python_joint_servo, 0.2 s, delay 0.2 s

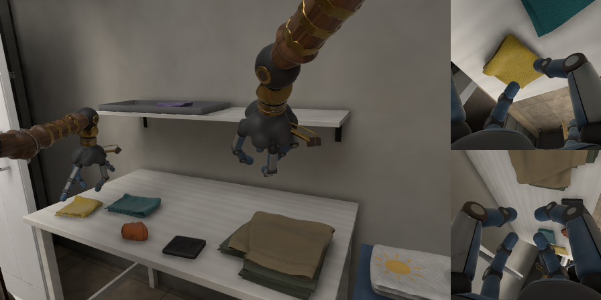R joints 95 87 -136 132 26 -26 -55, 481 -366 329, 54 30 -79, -55 83 -6, 46, tips 0 -33 179, 33 0 179, 0 33 179, -33 0 179. L joints 36 2 -23 95 -8 -94 89, 541 394 115, 1 15 -99, 22 -96 -15, 40, tips 0 30 179, 146 0 158, 0 -30 179, -146 0 158. Torso joints 645. Base. Camera -216 -629 545, 85 45 -25, 46 -89 -3
right.servo_j([1.653, 1.520, -2.370, 2.304, 0.450, -0.457, -0.959])
right.gripper.move(0.046)
right.move_thumb(0.000, -0.033, 0.179)
right.move_index(0.033, 0.000, 0.179)
right.move_middle(0.000, 0.033, 0.179)
right.move_ring(-0.033, 0.000, 0.179)
left.servo_j([0.632, 0.029, -0.403, 1.664, -0.133, -1.640, 1.550])
left.gripper.move(0.040)
left.move_thumb(0.000, 0.030, 0.179)
left.move_index(0.146, 0.000, 0.158)
left.move_middle(0.000, -0.030, 0.179)
left.move_ring(-0.146, 0.000, 0.158)
torso.move(0.645)
base.move(0.000, 0.000, 0.000)

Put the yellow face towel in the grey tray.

right.servo_j([1.654, 1.520, -2.370, 2.304, 0.450, -0.455, -0.960])
right.move_index(0.032, 0.000, 0.178)
left.servo_j([0.610, 0.073, -0.398, 1.475, -0.120, -1.554, 1.661])
left.gripper.move(0.041)
left.move_ring(-0.145, 0.000, 0.158)
